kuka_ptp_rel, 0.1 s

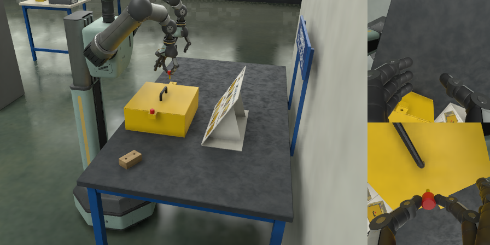R joints 135 21 -106 125 -64 35 44, 378 -40 238, -2 3 -100, -88 48 3, 16, tips 0 -18 144, 23 78 145, 0 15 146, -23 87 141. L joints 153 58 -130 132 -82 33 -6, 385 301 243, 1 -1 -100, 95 32 0, 41, tips 0 26 145, 23 -33 146, 0 -32 147, -23 -33 147. Torso joints 667. Base. Camera 712 -1755 912, -13 86 -49, 99 15 1

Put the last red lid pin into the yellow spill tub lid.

R: GRIP(0.9)
L: GRIP(41.2)
SET_base({forward 0.0, left 0.1, turn_left 2.89})
